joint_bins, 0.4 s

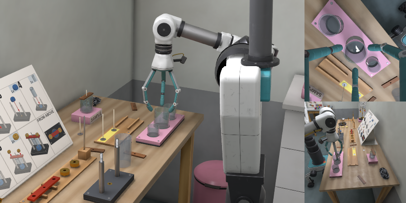R joints -35 72 53 114 -97 106 92, 335 -486 94, 0 1 -100, -13 99 1, 65, tips 0 -39 200, 34 20 200, -34 19 200. Torso joints 290. Base. Camera -4 1144 755, 21 -91 -36, -97 -23 3

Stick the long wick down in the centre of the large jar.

130 189 95 117 161 85 164 43 128 143 128 116 122 128 140 120 128 128 128 128 128
